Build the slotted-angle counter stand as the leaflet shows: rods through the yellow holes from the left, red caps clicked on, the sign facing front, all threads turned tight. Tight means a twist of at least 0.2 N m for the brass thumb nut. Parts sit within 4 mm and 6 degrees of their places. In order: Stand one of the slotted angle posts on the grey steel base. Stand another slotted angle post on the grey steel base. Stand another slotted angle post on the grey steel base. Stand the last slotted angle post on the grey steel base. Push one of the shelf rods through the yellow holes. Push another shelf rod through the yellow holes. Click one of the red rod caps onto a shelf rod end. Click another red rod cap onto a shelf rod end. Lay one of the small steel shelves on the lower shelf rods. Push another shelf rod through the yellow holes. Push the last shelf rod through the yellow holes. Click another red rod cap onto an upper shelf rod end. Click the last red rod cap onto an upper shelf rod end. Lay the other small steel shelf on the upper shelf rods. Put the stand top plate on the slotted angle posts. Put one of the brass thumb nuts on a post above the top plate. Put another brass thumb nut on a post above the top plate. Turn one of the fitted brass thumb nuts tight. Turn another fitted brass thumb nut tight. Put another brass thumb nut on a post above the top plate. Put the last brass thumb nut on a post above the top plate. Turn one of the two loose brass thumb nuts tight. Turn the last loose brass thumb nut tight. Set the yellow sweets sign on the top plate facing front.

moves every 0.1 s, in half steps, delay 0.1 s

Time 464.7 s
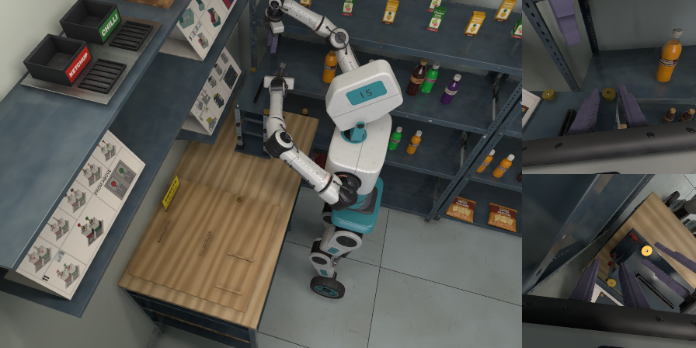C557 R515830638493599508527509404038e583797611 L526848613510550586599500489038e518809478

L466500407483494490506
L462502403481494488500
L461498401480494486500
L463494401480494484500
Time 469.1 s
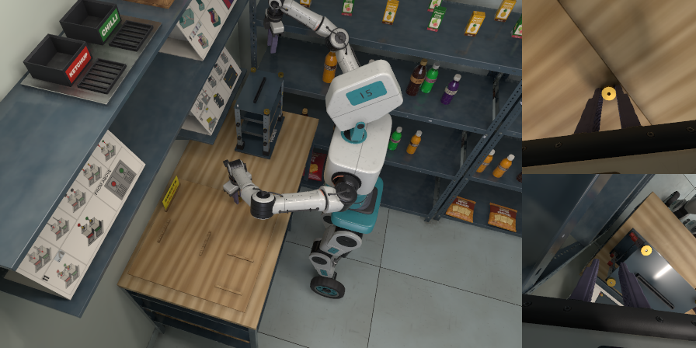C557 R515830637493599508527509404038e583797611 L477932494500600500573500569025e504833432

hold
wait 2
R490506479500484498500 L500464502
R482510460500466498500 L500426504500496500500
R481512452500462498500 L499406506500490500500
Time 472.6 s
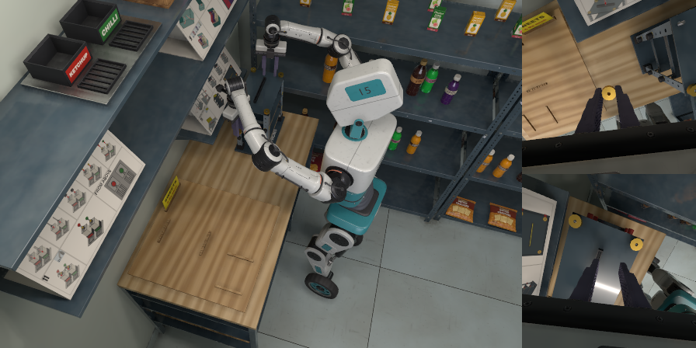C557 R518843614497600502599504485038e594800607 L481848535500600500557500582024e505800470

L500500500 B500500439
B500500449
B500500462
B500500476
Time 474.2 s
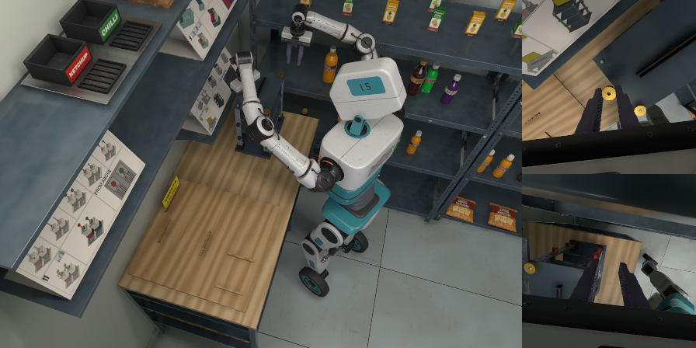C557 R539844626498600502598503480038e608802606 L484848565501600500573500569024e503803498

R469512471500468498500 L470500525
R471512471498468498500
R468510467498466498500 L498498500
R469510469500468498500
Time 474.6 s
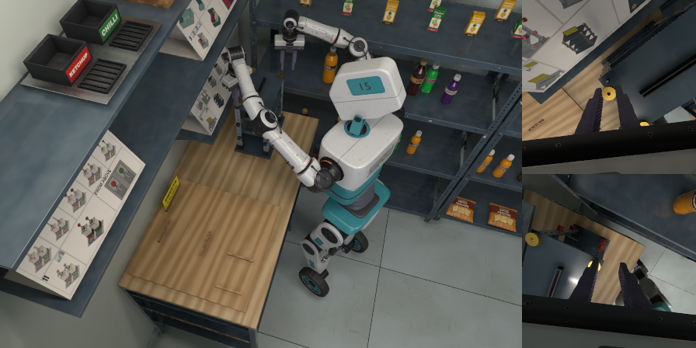C557 R532847620499600500600501505038e600804602 L479848570500600500573500569024e505805504

R476510478500476498500
R485506488500484500500 L500500500500502500500
R493500493500492502500
R498500498
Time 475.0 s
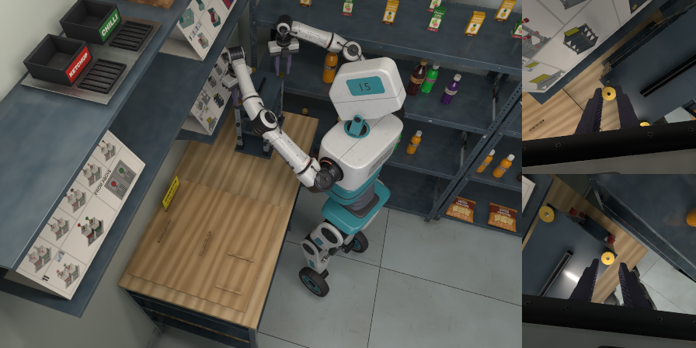C557 R527849616500600500598500522038e597805600 L478848570500600500573500568024e505805504

R500500500500500500500
hold
R500500502
R499504506 L496504504
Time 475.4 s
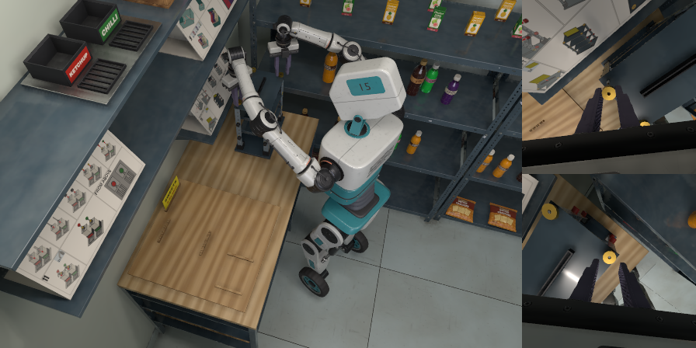C557 R527849615500600500597500522038e596805600 L478848570500600500573500568024e505805504

R495508513 L493508509
R494512515 L491510511
R495514513 L491510509
R499518508 L494510505
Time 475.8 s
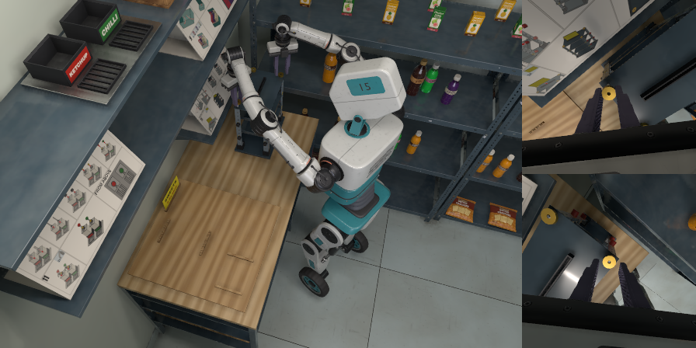C557 R526851618500600500597500522038e595807600 L477850571500600500573500568024e506807507

R500524502500500500462 L498512502
R500518500 L500512500
L500510500
L500506500
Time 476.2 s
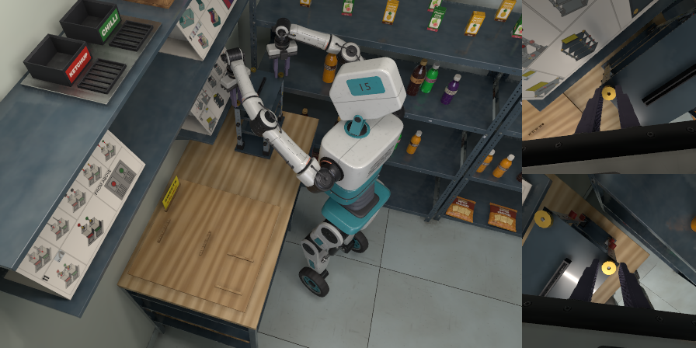C557 R526855619500600500598500522025e596808602 L477853572500600500573500568024e505808506

hold
hold
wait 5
R498498498
hold
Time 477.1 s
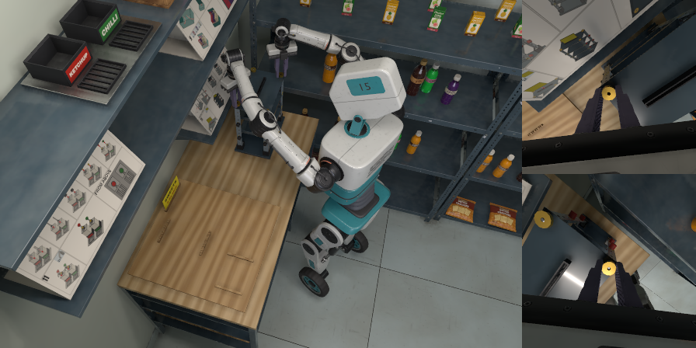C557 R526855619500600500597500522024e596808601 L477853572500600500573500568024e505808506

hold
L500506500
R500498498500504500500 L500512500500506500500
R500498498500522500500 L500510498500544500500
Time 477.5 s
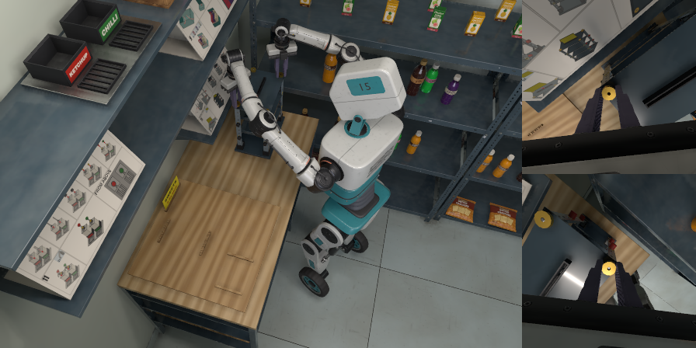C557 R526855619500600500598500521024e596808601 L477854572500600500574500567024e504808505

R500498498500544500500 L500504500500586500500
R500498498500554500500 L500504500500604500500
R500498498500554500500 L498504500500606498500
R500498498500554500500 L498504500500608498500
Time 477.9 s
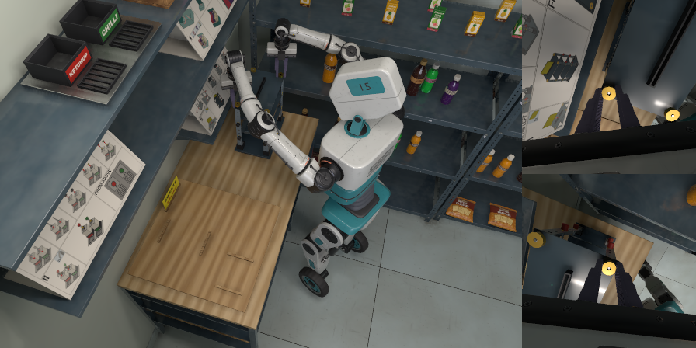C557 R526855619500600500599500484024e596808601 L476854572500600500600500501024e503810505

R500498500500556500500 L498504500500608500500
R500498500500554500500 L498504500500606500500
R500498500500554502500 L498504500500606500500
R500498500500554502500 L498504500500608500500e500500498
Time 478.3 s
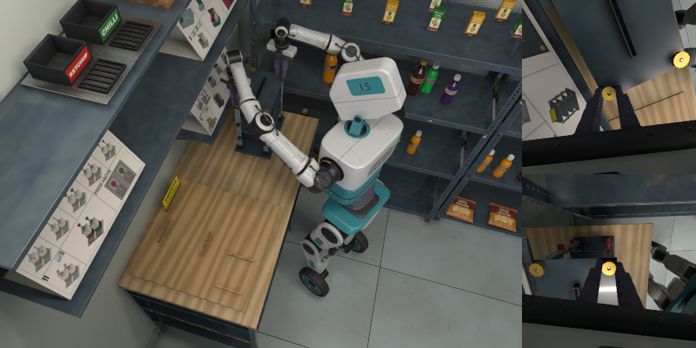C557 R526855618500600500583500445024e596807601 L476854572500600500569500428024e502811505

R498498500500554500500 L498504500500608500500
R498498500500556500500 L498504500500606500500
R500498500500556500500 L500504500500606500500
R500498500500554500500 L500504500500608500500
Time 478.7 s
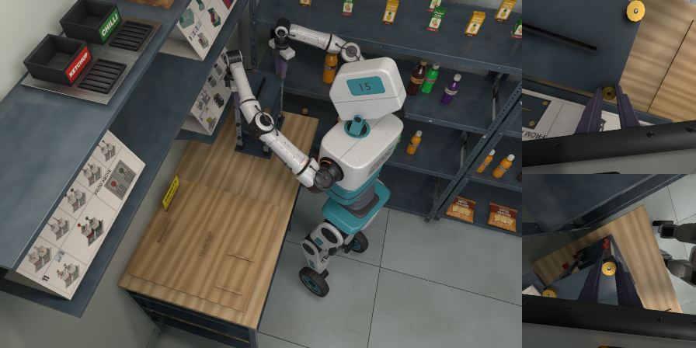C557 R526855618500600500553500415024e596806600 L476854572500600500495500400024e502812506

R500498500500554500500 L500504500500608500500
R500498500500554502500e504488496 L500504500500606500500
R500498500500542500510 L500504500500592500510
R500498500500486500500 L500504500500516500500
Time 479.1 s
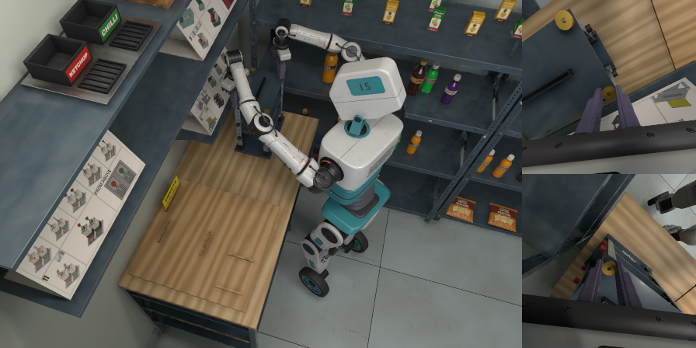C557 R526855618500600500517500401024e596805599 L476855572500600500426500432024e502813506

R498498500500424500500 L498504500500436498500
R500502500500398500500 L498502500500400500500
R500502500500394500500 L500500498500394500500
R500500500500394500500 L500500498500394500500
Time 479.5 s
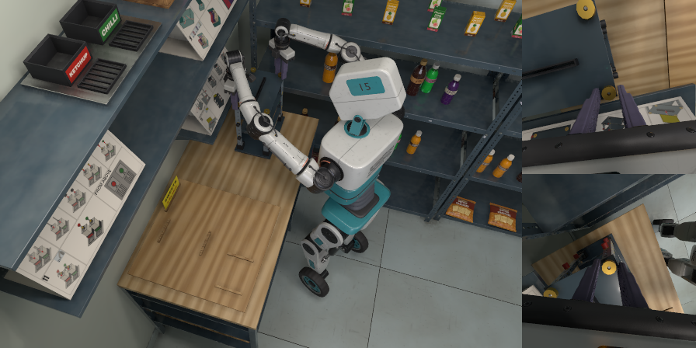C557 R526854618500600500576500435034e596806601 L476855572500600500481500402034e502812506

R500502500500394500500 L500500498500392500500e504490496
R500502500500394500500 L502500500500392500500
R500500500500392500500 L502500500500394500500
R498500498500392500500 L502500500500394500500
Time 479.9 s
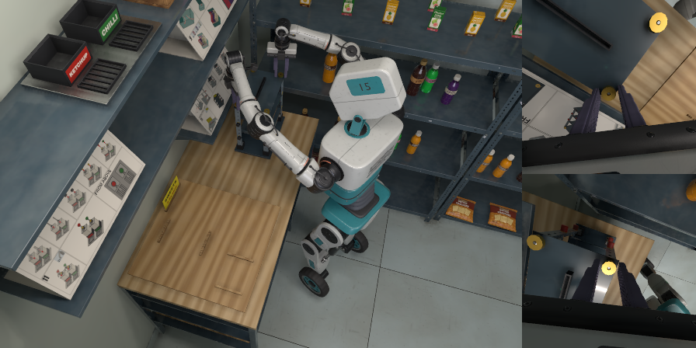C557 R526854618500600500599500511034e596808602 L476855572500600500559500419034e502811505

R498502498502394500500 L500500498500394500500
R500502500502394500500 L500500498500394500500
R500500500500394500500 L502500500502394500500
R500500500500394500500 L502500500500394500500
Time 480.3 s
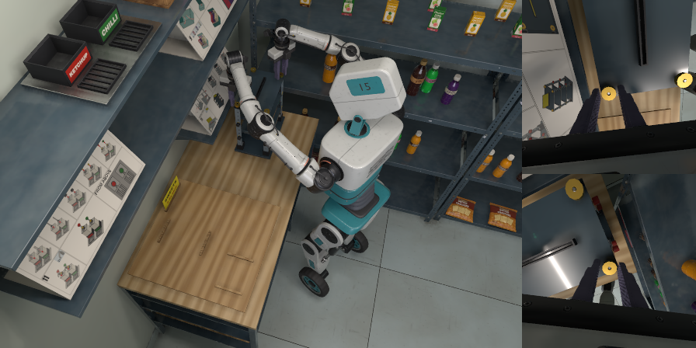C557 R526855618500600500559500580034e596810603 L477855572500600500599500488034e502810504

R500500500500394500500 L500500500500392500500
R500500500500394500500 L500500502500394500500e508488499
R502500500500394500500 L500498500500394500500
R502500498500394498500 L502498500500394500500
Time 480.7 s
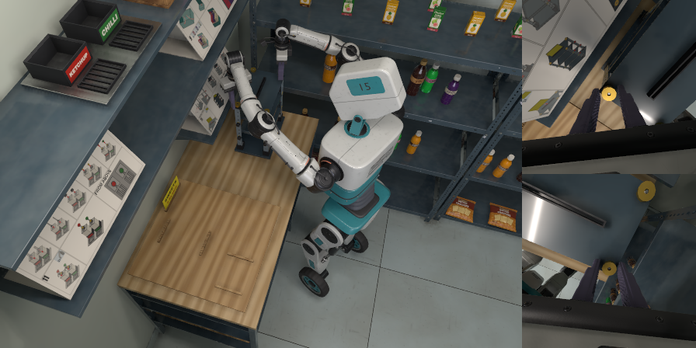C557 R526855618500600500482500598034e596811604 L477855572500600500576500565034e504808505

R500502500500394498500e498500496 L502500502500394500500
R498502500500394500500 L500500502500394500500
R500500500500394500500 L500500502500394500500
R502500500500392500500 L500500502500394500500
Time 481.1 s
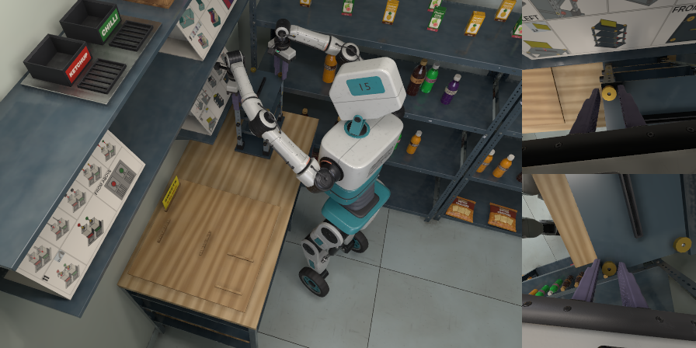C557 R526855618500600500416500554034e596811604 L477855572500600500504500600034e505807505

R500500500500392500500 L500500500500394500500
R500500502500394498500 L500500500500392500500
R500500500500394498500 L498500500500392500500
R500502500500394500500 L498500500500394500500
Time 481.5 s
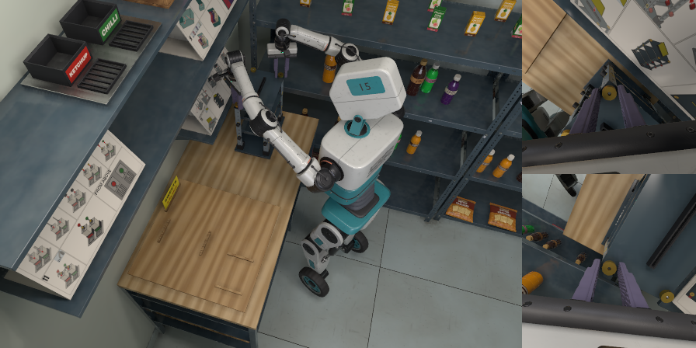C557 R526855618500600500403500474034e595813604 L477855572500600500429500571034e506806505

R500502500500394500500 L500500500500394498500e511490507
R500500500500394500500 L500500500498394498500
R500500500500402500466 L500500500498402500466
R500500502500440500500 L500500500500440500500
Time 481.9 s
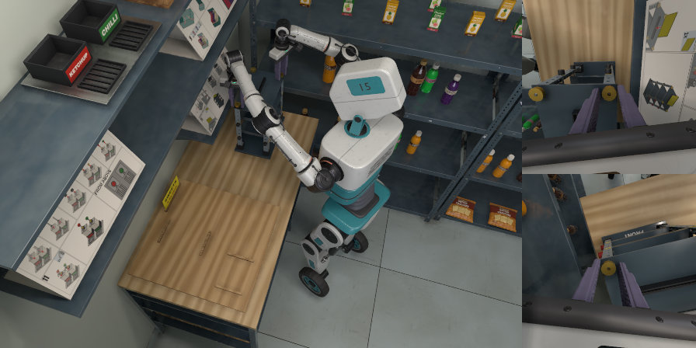C557 R526855618500600500451500413034e595814605 L477855572500600500400500499034e508804506

R500500500
hold
hold
hold
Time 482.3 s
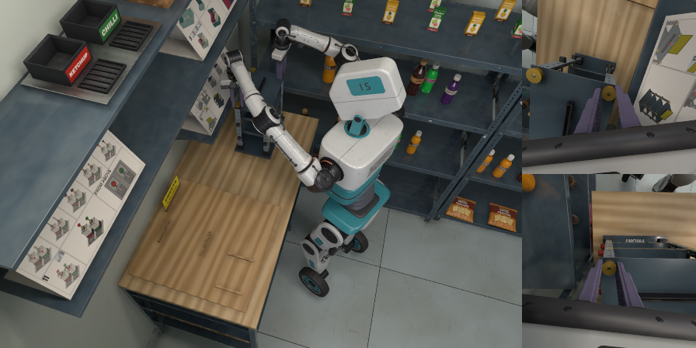C557 R526855618500600500458500409025e595814605 L476855572500600500400500491025e508804506

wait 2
R500500500500544500500 L500500500500546500500
R500500500500590500500 L500502500500592500500
R500500500500606500500 L500502500500604500500
R500500500500606500500 L500500500500604500500
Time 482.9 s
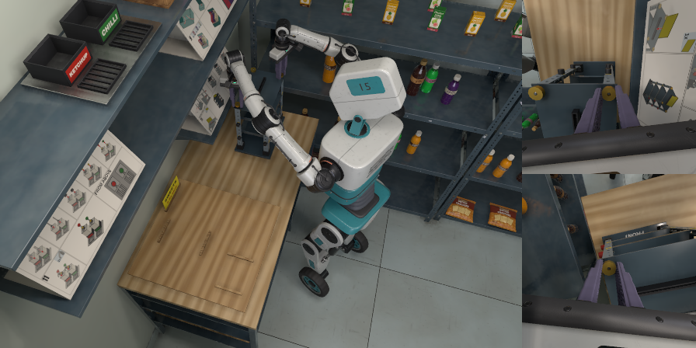C557 R526855618500600500423500436024e595814605 L477855572500600500406500535024e507805506

R500500500500606500500 L500500500500606500500
R500500500500606500500e504490496 L500502500502608500500
R500500500500606500500 L500502500502606500500
R500500500500606500500 L498502500500606500500
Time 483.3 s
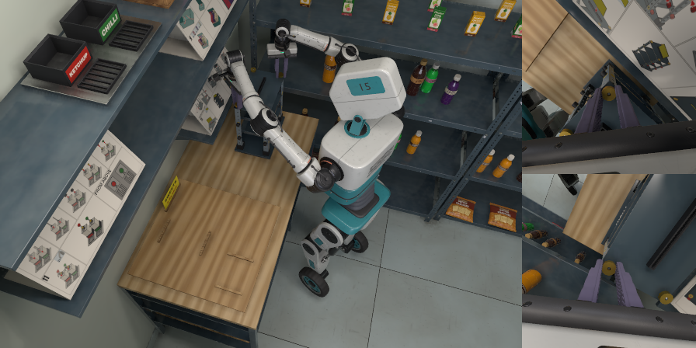C557 R526855618500600500401500512024e596812604 L477855572500600500462500592024e505807505

R502500500500608500500 L498502500500606500500
R502500500500608500500 L498500500502606500500
R500500500500606500500 L498500500502606500500
R500500500500606500500 L498502500502606500500
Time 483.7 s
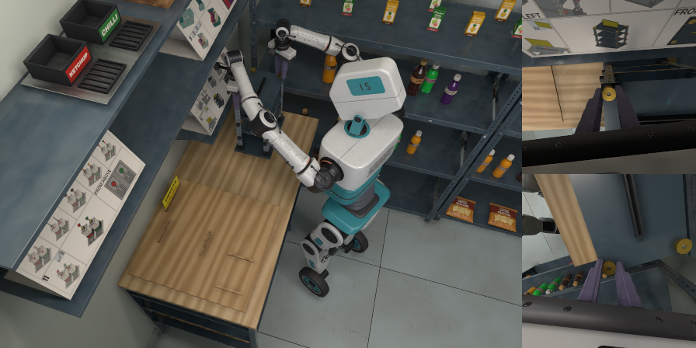C557 R526855618500600501442500581024e596811604 L477855572500600500541500591024e504808505

R502500500500606500500 L500502500502606500500e496500496
R502500500500606500500 L500502502502608500500
R500500500500606500500 L500500502500608500500
R500500500500606500500e503490494 L500500502500606500500
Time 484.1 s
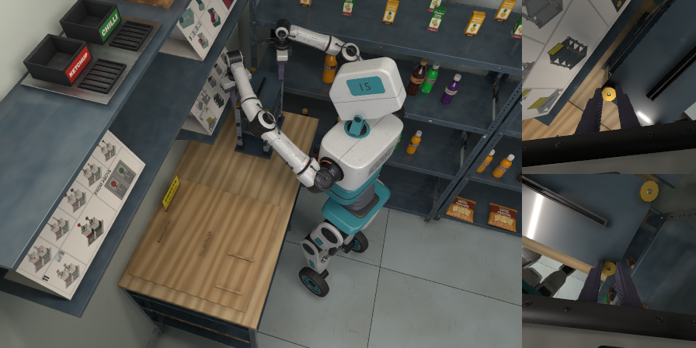C557 R526855618500600500520499598024e596811603 L476855572500600500595500532024e503809505

R500500498500608502500 L500500502502606500500
R500500498500608502500 L500500502502606500500
R500500498500606500500 L500502502500606500500
R500500498500606500500 L500502502500606498500
